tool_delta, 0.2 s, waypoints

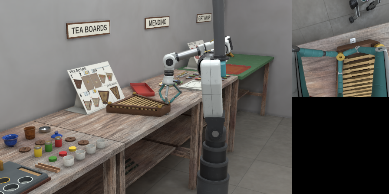R 147 650 2180, 0 100 0, -96 0 -27, 19, tips 0 -15 166, 14 8 166, -14 8 166. Base. Camera 687, 0 26 97, 100 -1 0

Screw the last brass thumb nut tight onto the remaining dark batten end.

R500500499500500473501t500499500i501500500m499500500 B500500500
